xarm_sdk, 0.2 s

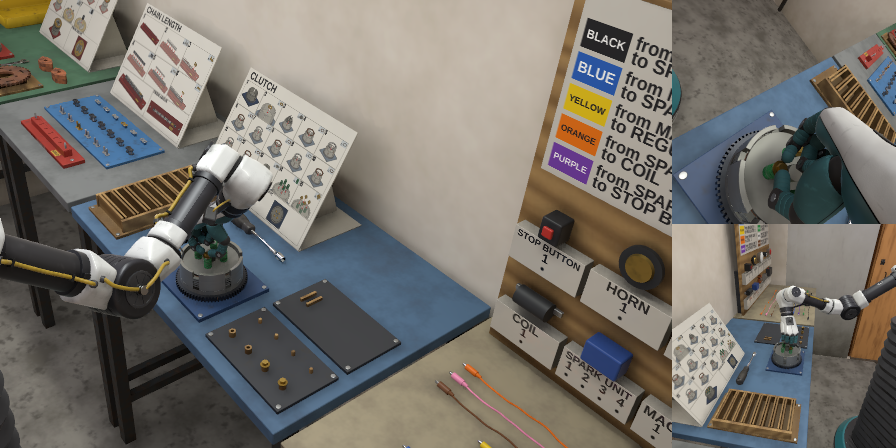R 521 -324 953, -1 -7 -100, 20 98 -7, 2, tips 18 35 106, 18 59 108, 7 44 74, -10 41 65, -21 39 59. Base. Camera -544 -845 1852, 80 20 -57, 28 -96 7
arm.set_servo_cartesian([521.5, -323.9, 952.9, -175.9, 0.0, 168.2])
arm.set_gripper_position(15)
arm.move_thumb(17.8, 34.8, 106.0)
arm.move_index(18.4, 59.4, 108.3)
arm.move_middle(6.5, 43.6, 73.6)
arm.move_ring(-9.6, 40.6, 65.3)
arm.move_little(-21.3, 39.0, 59.1)
base.move(0.0, 0.0, 0.0)

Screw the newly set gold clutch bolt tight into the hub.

arm.set_servo_cartesian([521.6, -323.5, 952.8, -176.0, -0.1, 168.7])
arm.set_gripper_position(0)
arm.move_thumb(18.8, 42.8, 101.0)
arm.move_index(19.9, 48.7, 102.1)
arm.move_middle(6.5, 43.6, 71.2)
arm.move_ring(-9.6, 40.5, 62.9)
arm.move_little(-20.3, 38.9, 56.6)
